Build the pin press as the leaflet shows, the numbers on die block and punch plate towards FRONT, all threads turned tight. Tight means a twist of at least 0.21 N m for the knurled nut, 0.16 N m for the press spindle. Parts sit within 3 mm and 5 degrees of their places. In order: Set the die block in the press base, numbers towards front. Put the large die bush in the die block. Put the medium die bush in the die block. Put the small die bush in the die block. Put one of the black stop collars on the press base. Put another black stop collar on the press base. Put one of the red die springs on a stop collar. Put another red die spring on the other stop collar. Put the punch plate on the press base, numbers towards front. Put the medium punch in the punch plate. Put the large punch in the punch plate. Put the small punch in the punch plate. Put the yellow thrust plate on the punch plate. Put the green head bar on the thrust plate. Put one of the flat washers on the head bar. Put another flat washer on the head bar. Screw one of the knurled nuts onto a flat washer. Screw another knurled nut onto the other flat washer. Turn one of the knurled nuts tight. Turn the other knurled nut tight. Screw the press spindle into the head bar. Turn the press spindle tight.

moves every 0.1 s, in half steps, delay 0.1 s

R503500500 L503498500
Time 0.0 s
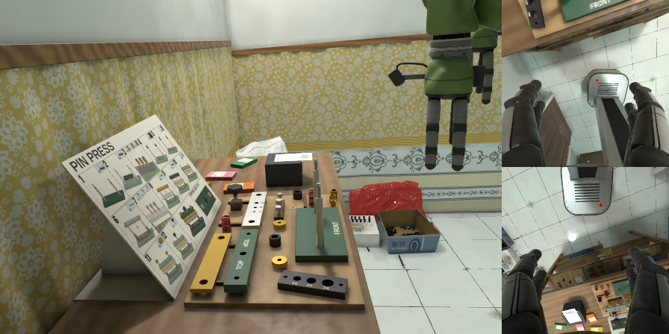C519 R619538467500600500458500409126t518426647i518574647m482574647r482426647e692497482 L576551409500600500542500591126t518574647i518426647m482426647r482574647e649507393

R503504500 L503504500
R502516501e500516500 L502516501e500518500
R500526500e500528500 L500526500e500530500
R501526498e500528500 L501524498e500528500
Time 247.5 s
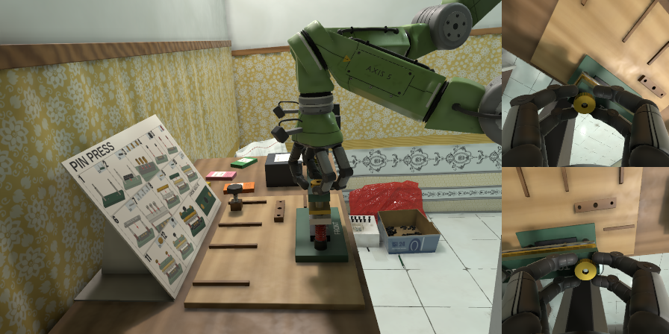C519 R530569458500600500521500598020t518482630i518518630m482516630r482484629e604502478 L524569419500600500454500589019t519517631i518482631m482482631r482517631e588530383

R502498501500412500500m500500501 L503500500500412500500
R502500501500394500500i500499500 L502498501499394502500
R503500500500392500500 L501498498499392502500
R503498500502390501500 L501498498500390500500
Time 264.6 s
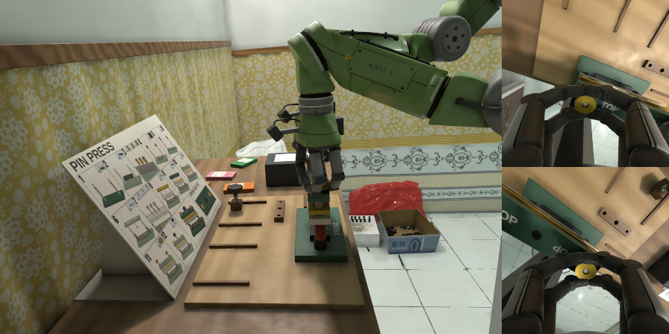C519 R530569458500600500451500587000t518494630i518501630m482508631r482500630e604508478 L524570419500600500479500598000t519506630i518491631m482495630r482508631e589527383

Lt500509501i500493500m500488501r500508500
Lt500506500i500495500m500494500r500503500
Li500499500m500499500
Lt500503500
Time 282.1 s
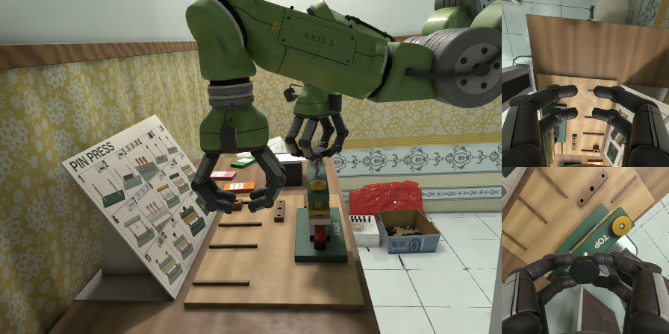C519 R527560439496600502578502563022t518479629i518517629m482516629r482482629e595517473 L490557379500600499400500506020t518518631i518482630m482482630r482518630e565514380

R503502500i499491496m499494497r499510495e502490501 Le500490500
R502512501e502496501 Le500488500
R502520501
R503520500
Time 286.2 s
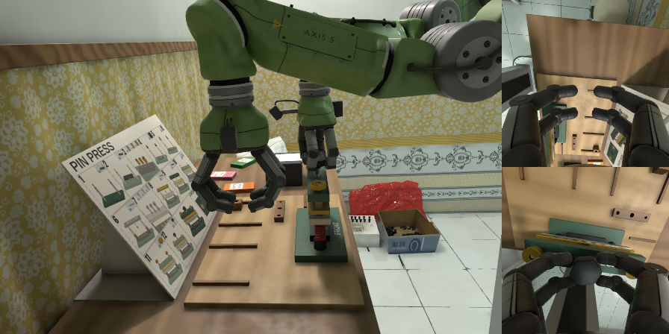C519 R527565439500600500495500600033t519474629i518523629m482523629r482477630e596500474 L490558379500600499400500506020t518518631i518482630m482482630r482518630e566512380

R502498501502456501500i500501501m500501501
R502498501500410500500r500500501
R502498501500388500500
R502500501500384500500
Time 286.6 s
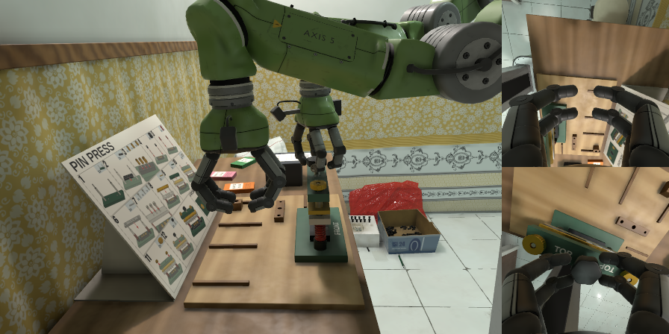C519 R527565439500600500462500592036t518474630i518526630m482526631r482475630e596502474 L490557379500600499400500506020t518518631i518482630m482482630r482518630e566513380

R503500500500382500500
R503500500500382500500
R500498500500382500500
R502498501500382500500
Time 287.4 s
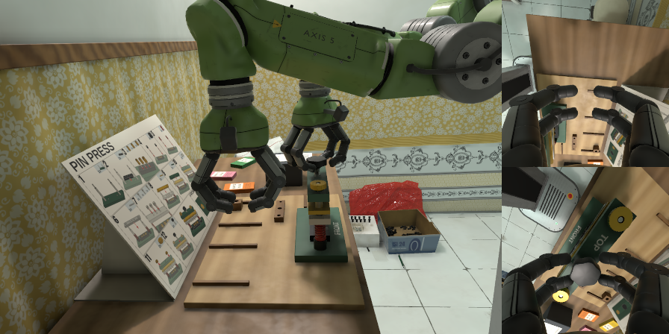C519 R527565438500600500417500444036t518474630i518526631m482526631r482475631e596508474 L490557379500600499400500506020t518518631i518482630m482482630r482518630e565513380

R503498500501382498500
R503498500501384498500
R500498500500384500500
R502500501500382500500
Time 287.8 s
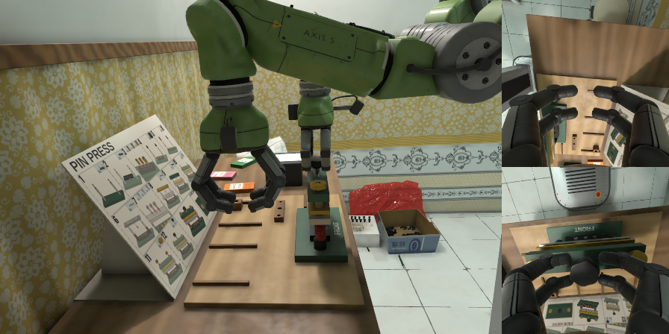C519 R527565438500600500491500400035t518474630i518526631m482526631r482475631e595512473 L490557379500600499400500506020t518518631i518482630m482482630r482518630e565513380

R502500501500382500500
R504500501500382500500
R503500500500384500500
R503500500502384501500
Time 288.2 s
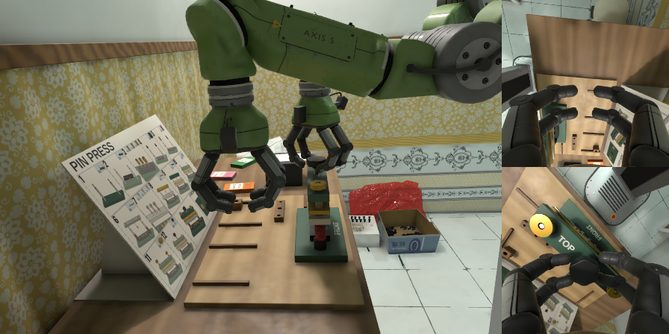C519 R527565438500600500572500430035t518474630i518526631m482526631r482475631e595515473 L490557379500600499400500506020t518518631i518482630m482482630r482518630e565513380

R502498501502382501500
R502498501500382500500t500502501i500498500m500498500r500502500
R502498501500384500500t500505501i500495500m500495500r500505500
R503500500500388500500i500495500m500495500
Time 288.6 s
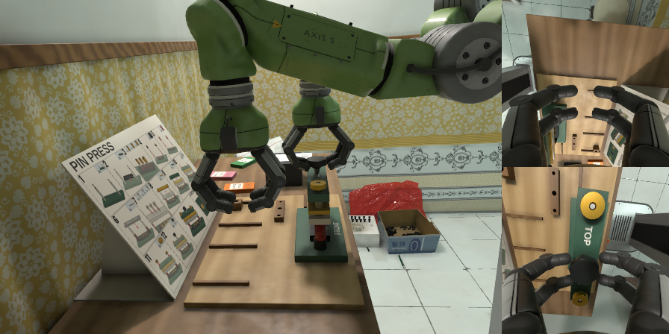C519 R527565438500600500599500512035t518475630i518525631m482526631r482475631e594518473 L490557379500600499400500506020t518518631i518482630m482482630r482518630e565513380

R503500500500428500500t500504500i500495500m500495500r500505500
R503500500500474500500t500497500i500500499m500495500r500505500
Rt500500498i500495498m500496498r500504498
R503500500500500500500t500507495i500486493m500488493r500512493
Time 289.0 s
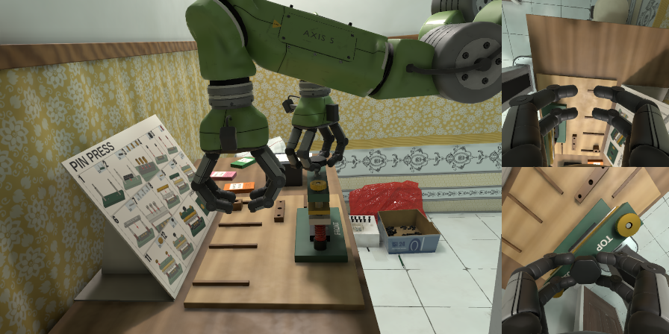C519 R527565438500600500579500561028t518478631i518522631m482520631r482481631e594520473 L490557379500600499400500506020t518518631i518482630m482482630r482518630e565513380

Rt500512494i500481490m500484490r500516490
R500498500500506500500m500486492r500514492
R500496500500544500500t500509496i500484492m500488494r500513494
R502498501500590500500
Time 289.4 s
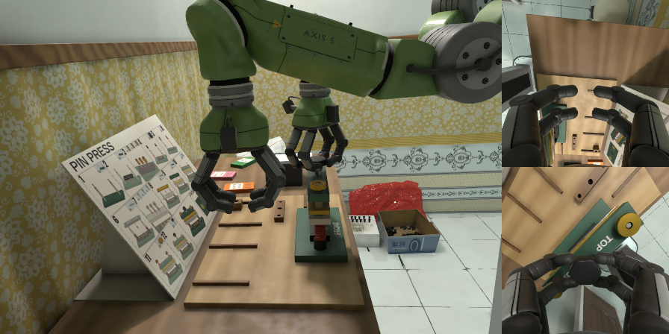C519 R527565438500600500580500560024t518480629i518520629m482516628r482484628e594521473 L490557379500600499400500506020t518518631i518482630m482482630r482518630e566513380

R502498501500614500500t500510495i500482491m500487493r500514493
R503498500500618500500i500481490m500486493r500515492
R503498500500618500500
R504498501500618500500i500483491m500487494r500514493
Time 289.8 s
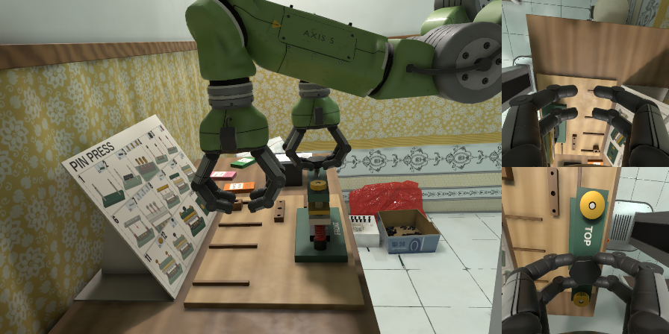C519 R527565438500600500599500488024t518480629i518520629m482516628r482484629e594517473 L490558379500600499400500506020t518518631i518482630m482482630r482518630e566513380

R504498501500618500500t500509495m500488494r500513493
R504498501500618500500i500485493m500489495r500512494
R506498499499618502500t501509496e502488501
R506498499499618502500m500490495
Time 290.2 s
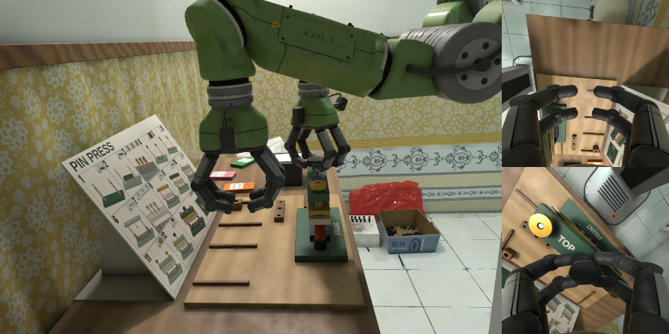C519 R527565438500600500553500415024t518479629i518519629m482515628r482484629e595512473 L490558379500600499400500506020t518518631i518482630m482482630r482518630e566513380

R507498501500618500500r500512494
R507498501500618500500
R507498498500616500500
R507498498499616502500t499507497i500487493m500491496r500511495
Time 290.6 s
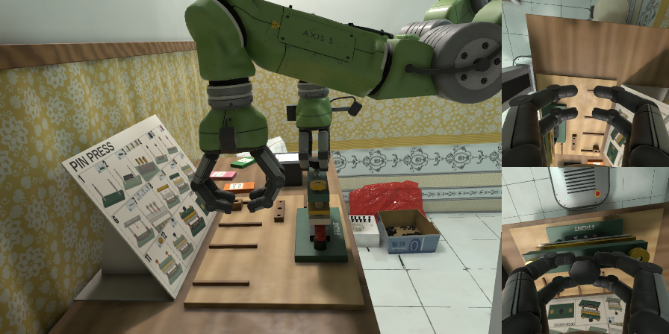C519 R526565439500600501467501406023t519480629i518519630m482515629r482483629e595509474 L490558379500600499400500506020t518518631i518482630m482482630r482518630e566513380

R508498496499618502500e502496501
R508498496499618502500e500500500
R506498495499618502500e500502500
R505498494499618502500e498500499
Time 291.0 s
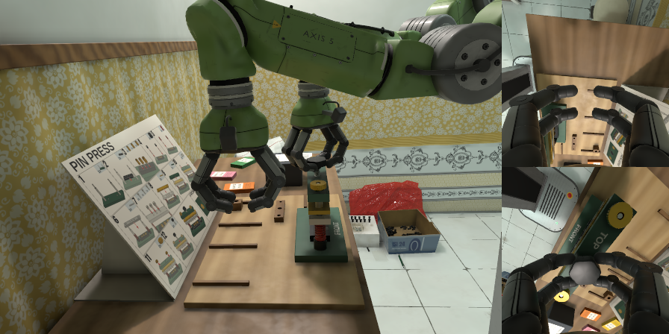C519 R527565439500600500406500466024t518480630i518519630m482516629r482484629e596507474 L490557379500600499400500506020t518518631i518482630m482482630r482518630e566513380

R505498494499618502500t500506497m500492496r500510495e498504499
R505498494500618500500i500488493e498500499
R502498494500616500500e498502499
R502498494499616502500t500505498i500490495m500493497r500507497
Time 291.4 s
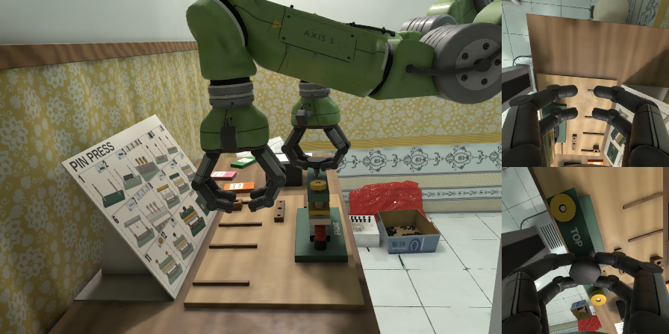C519 R527565439500600501415500552024t518480630i518520630m482516629r482484629e596507474 L490557379500600499400500506020t518518631i518482630m482482630r482518630e566513380

R502498494499618502500t500502499i500496499m500497499r500503499e500502500 Le497498500
R501498496500614500500t500499500i500499500m500500501r500499500
R501498496500574500500i500501500m500501500
Rt500498500m500501500r500498500
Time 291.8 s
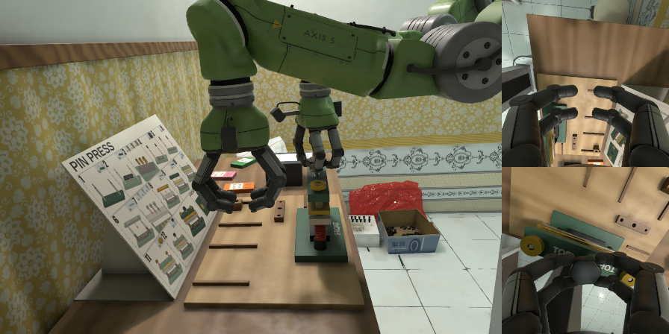C519 R527565439500600500485500599026t518479630i518521630m482517630r482483629e596507474 L491557379500600499400500506020t518518631i518482630m482482630r482518630e566513380

Rt500497500i500501500m500501500r500498500
R501500498500500500500t500495500i500504499m500505499r500494500
Rt500497501m500507500r500492501
Ri500504500m500507500
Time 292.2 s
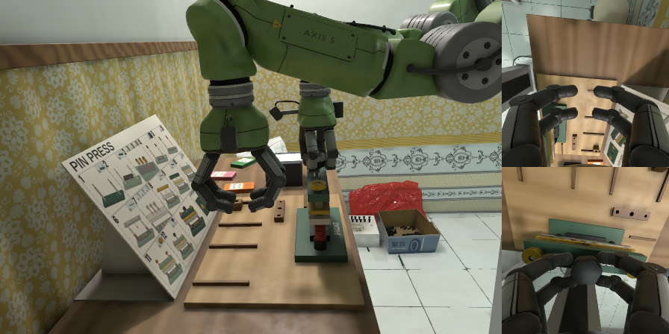C519 R527565438500600500497500600032t518476630i518524631m482520630r482480629e596506474 L490557379500600499400500506020t518518631i518482630m482482630r482518630e565513380

R502500501500492500500i500501501r500497501
R502500501500454500500m500501501
R502498501500410500500i500499500m500499501
R504498501500388500500
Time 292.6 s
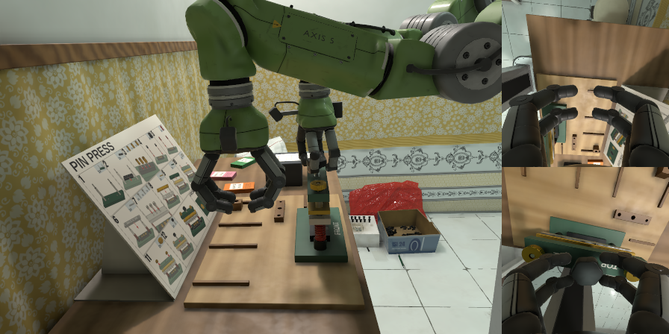C519 R527566438500600500483500599036t518474631i518526631m482527630r482475630e595506474 L490558379500600499400500506020t518518631i518482630m482482630r482518630e565513380

R503498500500382500500
R502500501500382500500
R502500501500382500500
R502500501500384500500
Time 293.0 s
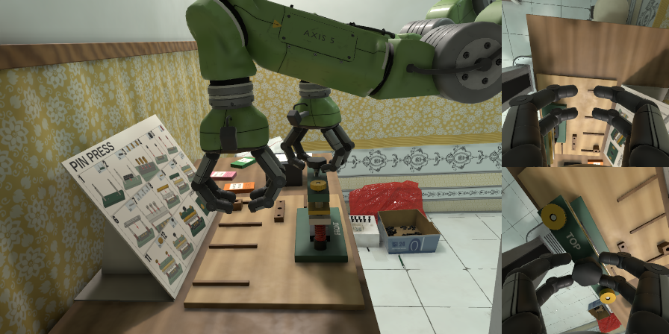C519 R527565438500600500414500551036t518474631i518526630m482526631r482475631e595509474 L490557379500600499400500506020t518518631i518482630m482482630r482518630e565513380

R502500501500384500500
R502498501500382500500
R502498501500382500500
R502500501500384500500
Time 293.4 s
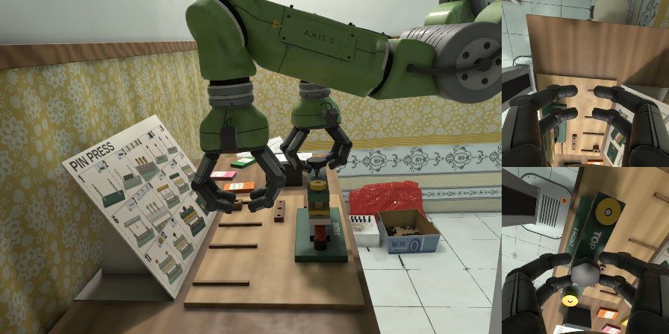C519 R527565438500600500406500465036t518474631i518526630m482526631r482475631e595513473 L490557379500600499400500506020t518518631i518482630m482482630r482518630e565513380

R502500501500384500500
R503500502500382500500
R502498501500382500500
R503498500500382500500
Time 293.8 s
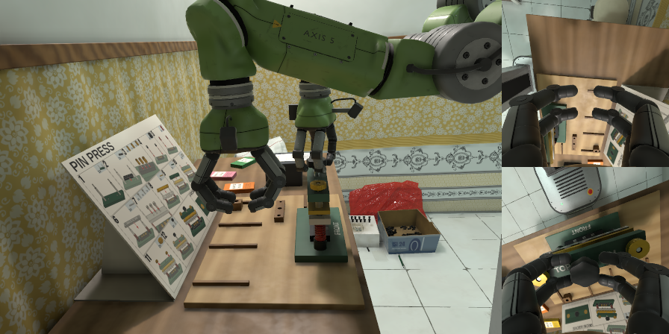C519 R527566439500600500468500405036t518474631i518526630m482526631r482475631e595516473 L490557379500600499400500506020t518518631i518482630m482482630r482518630e565513380

R502498501502382501500
R502500501502384501500
R503500500500384500500
R503500500501382498500
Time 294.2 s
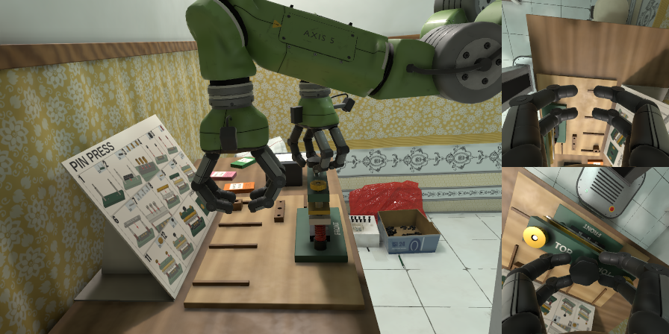C519 R527565439499600500553500415036t518474631i518526630m482526631r482475631e594519473 L490557379500600499400500506020t518518631i518482630m482482630r482518630e565513380

R502498501502382501500
R502498501500382500500
R502498501500384500500t500502500i500498500m500498500r500502500
R502500501500384500500t500505500i500495500m500495500r500505500
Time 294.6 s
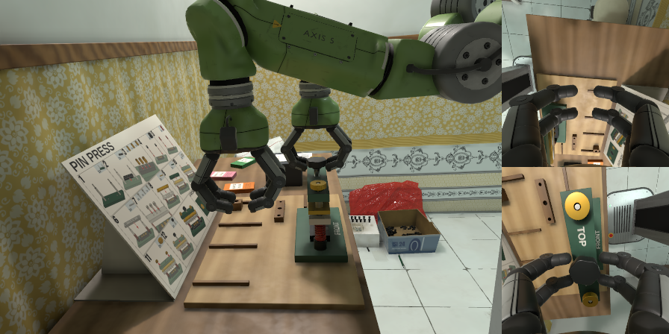C519 R527565438500600500599500488036t518474631i518526630m482526631r482475631e593522473 L490557379500600499400500506020t518518631i518482630m482482630r482518630e565513380

R502500501500388500500m500495500
R502500501500426500500i500495500m500495500r500505500
Rt500502500i500495500m500495500r500505500
Rt500498500i500499500m500499500r500501500
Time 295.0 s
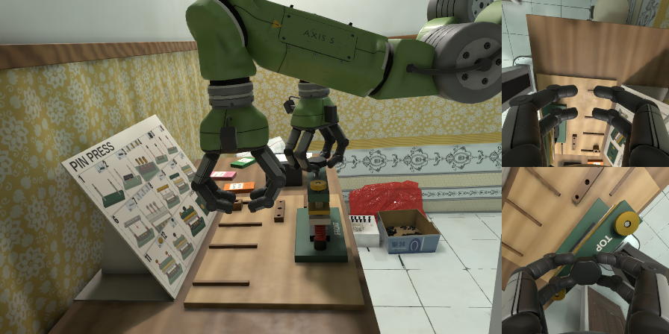C519 R527566439500600500581500559027t518479631i518522631m482521631r482479631e593525472 L490557379500600499400500506020t518518631i518482630m482482630r482518630e566513380

Rt500503498i500491496m500491496r500508496
R503498500502506501500t500510494i500482490m500483490r500517490
R502500501500544500500
R500498500499590502500t500508496i500486493m500487493r500514493
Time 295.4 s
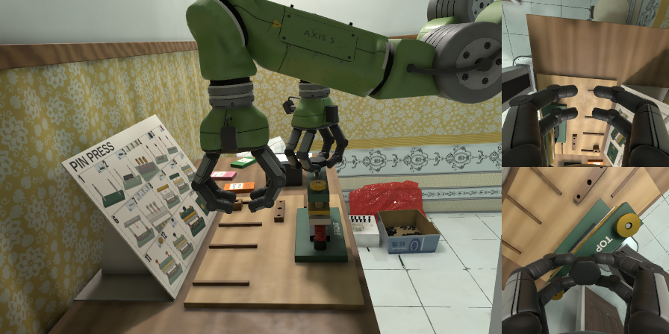C519 R527566439500600500581500559024t518480630i518519630m482517630r482482630e593525472 L490557379500600499400500506020t518518631i518482630m482482630r482518630e565513380

R502498501500612500500i500486493
R502498501500618500500t500508496i500485492m500486493r500514493
R502498501500618500500t500509495i500484491m500485492r500515492
R502498501499618502500e502490501 Le500498500
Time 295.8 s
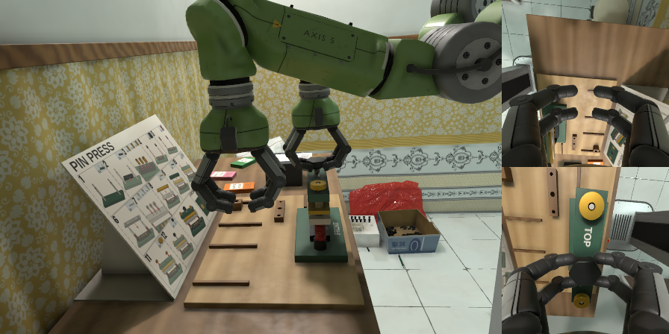C519 R527566439500600500599500487022t518480629i518519629m482517629r482483629e594521473 L490557379500600499400500506020t518518631i518482630m482482630r482518630e565513380

R502498501499618502500i500485492m500486493
R503498502500618500500t500508496m500487494r500514493
R504498501500618500500i500486493r500513493
R504498501500618500500m500488494
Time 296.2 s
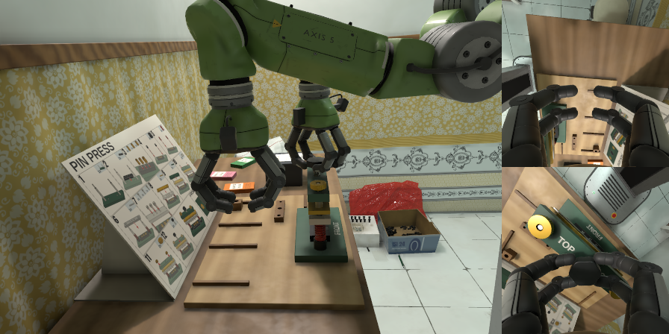C519 R527566439500600500552500414022t518480629i518519629m482517629r482483629e594518473 L490557379500600499400500506020t518518631i518482630m482482630r482518630e566513380

R504498501499618502500i500487493
R504498501499618502500e502486501
R504498501499618502500
R503498500499618502500
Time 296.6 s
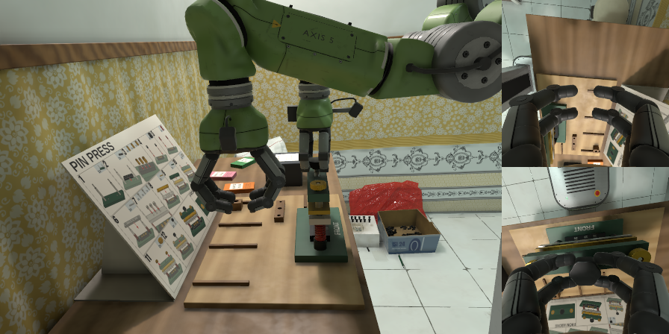C519 R527566439500600501466500406022t518480629i518519629m482517629r482483629e595514473 L490557379500600499400500506020t518518631i518482630m482482630r482518630e566512380

R504498498498618499500
R504498498498618499500
R504498498499618502500e502486501
R504498498500618503500
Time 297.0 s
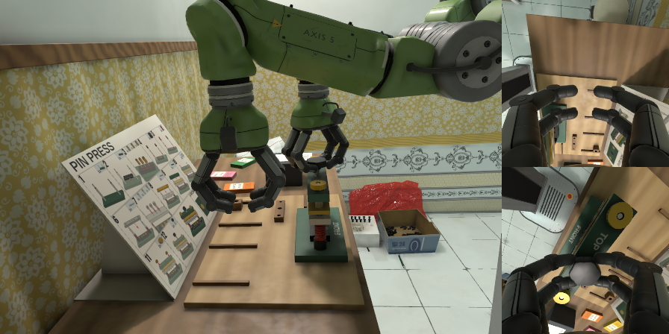C519 R527566439501600500405501468023t518480629i518519629m482517629r482483629e595510474 L490557379500600499400500506020t518518631i518482630m482482630r482518630e566512380

R504498498500618500500
R504498498500618500500e498490499
R502498497499618502500e500498500
R502498497499616502500t500506497i500489495m500490495r500510495e500498500
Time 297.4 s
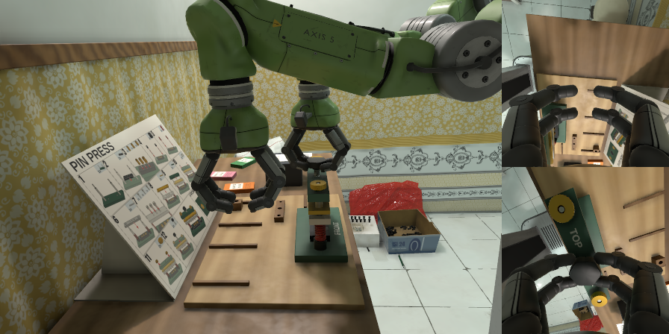C519 R527566439500600500415500553023t518480629i518519629m482517629r482483629e596507474 L490557379500600499400500506020t518518631i518482630m482482630r482518630e566512380

R501498498500616500500t500502499i500496498m500496498r500504498e498496499
R501498498500612500500t500499500i500500501m500500501r500500501e497500498
R501498498500574500500t500499500i500501500m500501500r500499500
R501498498500528500500t500498500i500501500m500501500r500499500
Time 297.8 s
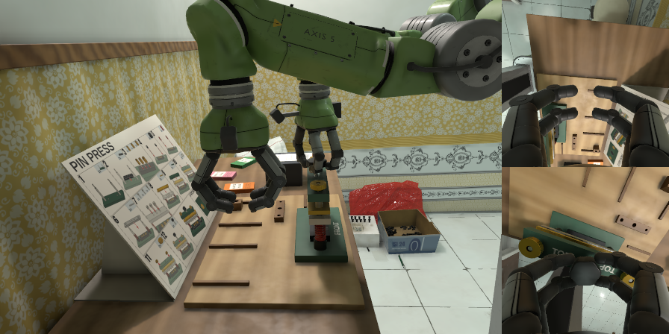C519 R527566439500600500486500599025t518479630i518520630m482518630r482482630e596507474 L490557379500600499400500506020t518518631i518482630m482482630r482518630e566512380

Rt500498499i500502499m500502499r500498499
Rt500496500i500504500m500505500r500495500
Ri500504500m500506500r500493500
Rt500498501i500504500m500506500
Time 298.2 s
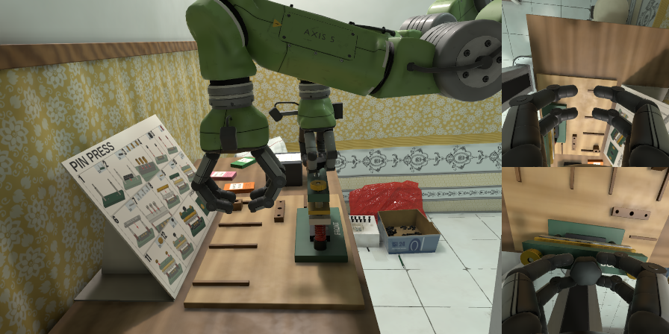C519 R527566439500600500498500600030t518477629i518523630m482521630r482479629e595506474 L490557379500600499400500506020t518518631i518482630m482482630r482518630e566512380

R503500502500494500500i500501501m500503501r500497501
R503500502500456500500t501500501m500500501
R503498500500412500500
R503498500500390500500m500499500
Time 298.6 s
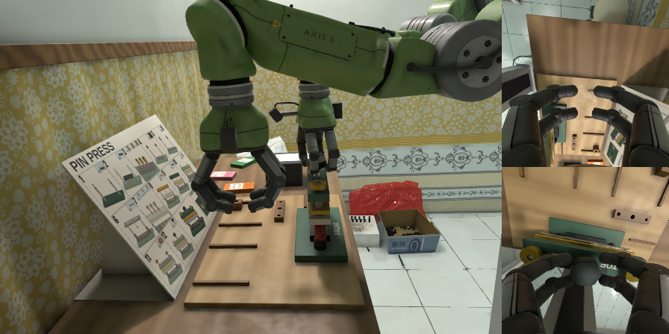C519 R527566439500600500484500599035t518474630i518526631m482526631r482474630e596507474 L490557379500600499400500506020t518518631i518482630m482482630r482518630e566512380

R502500501500384500500
R502498501500384500500
R502498501500384500500
R502500501500384500500
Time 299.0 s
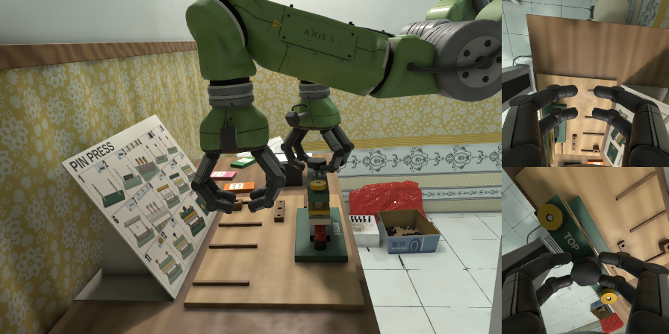C519 R527566439500600500415500553035t519474631i518525631m482525631r482474631e595510474 L490557379500600499400500506020t518518631i518482630m482482630r482518630e566512380

R502500501500384500500
R503498500500384500500
R503498500500384500500
R502498501500384500500
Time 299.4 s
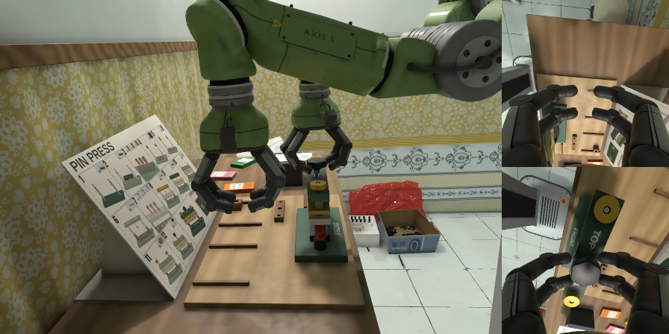C519 R527566439500600500405500469035t519475631i518525631m482525631r482474631e595513474 L490557379500600499400500506020t518518631i518482630m482482630r482518630e566512380

R502500501500384500500
R502500501500384500500
R502498501500384500500
R503498500500386500500
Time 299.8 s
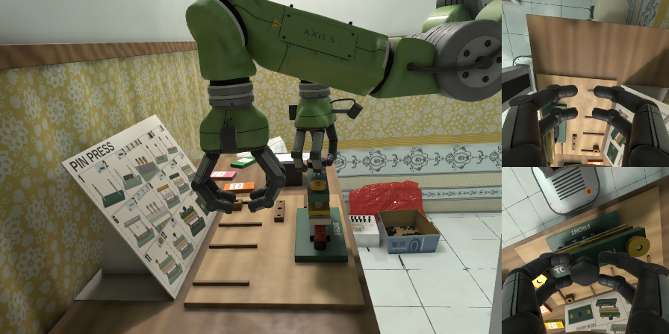C519 R527566439500600500464500407035t519475631i518525631m482525631r482474631e595516473 L490557379500600499400500506020t518518631i518482630m482482630r482518630e566512380

R502500501502384501500
R502500501502384501500
R503498500500384500500
R503498500500384500500
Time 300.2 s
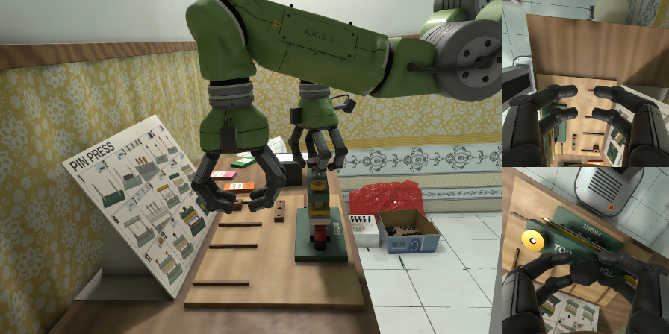C519 R527566439499600500548500412035t519475631i518525631m482525631r482474631e594519473 L490557379500600499400500506020t518518631i518482630m482482630r482518630e566512380

R502498501500384500500
R502500501502386501500
R502500501502386501500t500502500i500497500m500498500r500502500
R503498500500384500500t500505500i500495500m500495500r500505500
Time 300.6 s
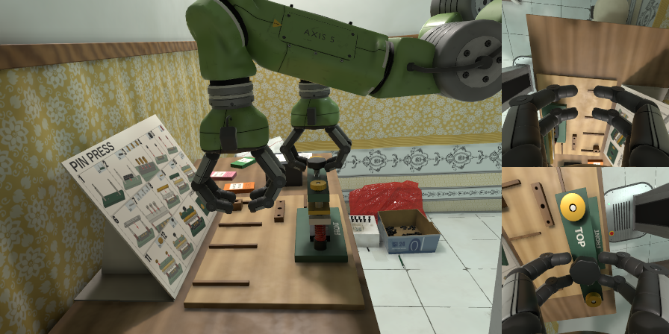C519 R527566439500600500598500481035t519475631i518525631m482525631r482474631e594522473 L490557379500600499400500506020t518518631i518482630m482482630r482518630e566512380

R502498501500390500500i500495500m500495500r500505500
R502498501500428500500i500495500m500495500r500505500
R502500501500474500500t500502500i500500499m500495500r500505500
R503498500t500499499i500496498m500497499r500503499
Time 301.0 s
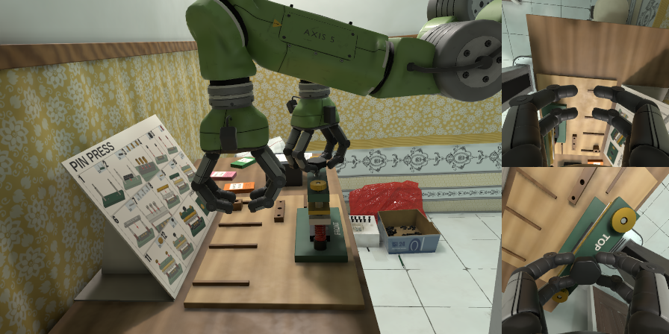C519 R527566439500600500585500552026t519479631i518521631m482521631r482479631e593525472 L490557379500600499400500506020t518518631i518482630m482482630r482518630e566512380

R503498500500500500500t500505496i500487493m500488494r500511494
Rt500510494i500481490m500482490r500517490
R502498501500506500500t500509495i500483491m500485491r500516491
R500498500500544500500i500485492e500502500
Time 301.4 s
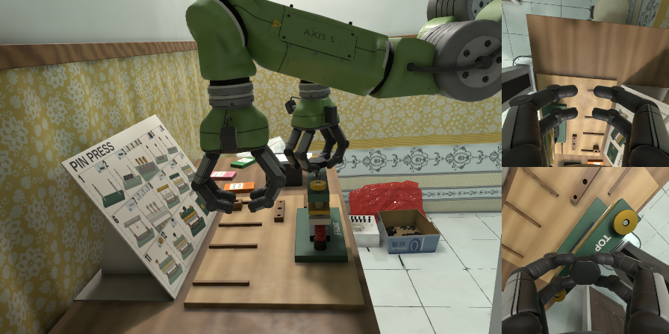C519 R527566439500600500584500554022t519480629i518518629m482517629r482482629e593525472 L490557379500600499400500506020t518518631i518482630m482482630r482518630e566512380

R500498500500590500500t499507497i500487494m500489494r500513494
R500498500500612500500
R502498501500618500500i500486493m500488494r500514493
R502498501500618500500t500508496i500485493m500487493
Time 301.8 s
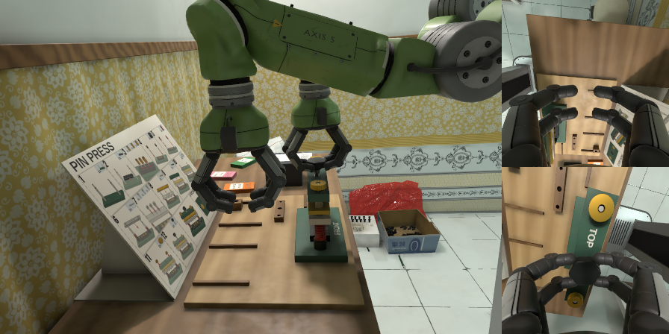C519 R527566439500600500600500501021t518481629i518518629m482517629r482482629e593523473 L490557379500600499400500506020t518518631i518482630m482482630r482518630e566512380

R502498501500618500500e502488501
R502498501500618500500i500486493
R502498501500616500500t500507497m500488494
R502498501499616502500i500487494r500513494
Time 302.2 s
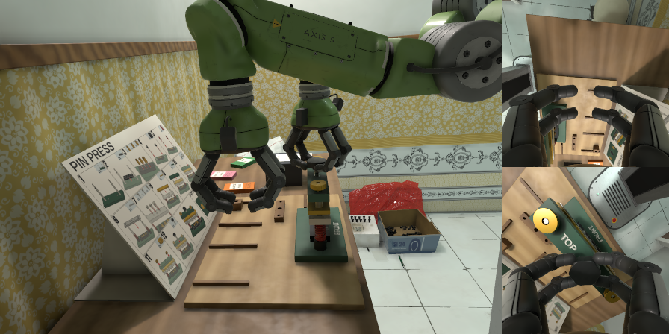C519 R527566439500600500564500423021t518480629i518518629m482517629r482482629e594520473 L490557379500600499400500506020t518518631i518482630m482482630r482518630e566512380

R503498500499616502500m500489494r500512494
R504498501500618500500e502486501
R504498501500618500500m500489495
R503498500499616502500
